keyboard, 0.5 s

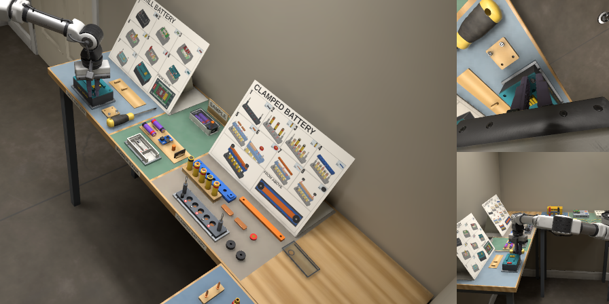R -300 1047 1303, 0 100 0, -94 0 -35, 13. Base. Camera 1111, 12 69 72, 99 -17 0

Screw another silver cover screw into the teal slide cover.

> x13
